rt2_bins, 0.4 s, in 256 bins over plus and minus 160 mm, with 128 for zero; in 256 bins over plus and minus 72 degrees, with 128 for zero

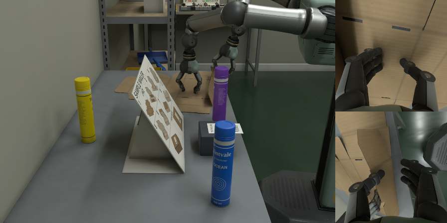R 477 -117 64, 30 -2 -95, -95 4 -30, 37, tips 0 -24 143, 23 30 147, 0 31 147, -23 30 146. L 614 53 21, -2 -1 -100, 100 10 -2, 39, tips 0 29 143, 23 -29 146, 0 -28 146, -23 -27 146. Base. Camera 377 1672 624, 19 -89 -40, -98 -21 -1

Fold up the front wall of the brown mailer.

0 114 162 122 128 128 128 151 128 122 129 128 128 128 128 128 128 128 128 128 128 129 128 128 128 128 167 128 128 128 128 128 128 128 128 128 128 128 128 128 128 128
